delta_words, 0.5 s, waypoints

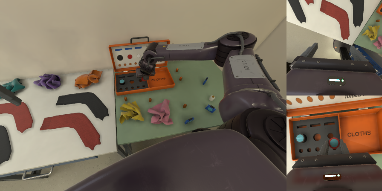R 6 543 546, -8 87 49, 99 0 16, 35. L -415 263 141, 0 100 0, 89 0 45, 110. Base. Head -26 54. Camera 639, 0 81 58, 100 0 0

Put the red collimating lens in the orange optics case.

R left 89 down 18 away 22 ccw 4 close 3 L left 1 near 1 tipaway 0 B500500500
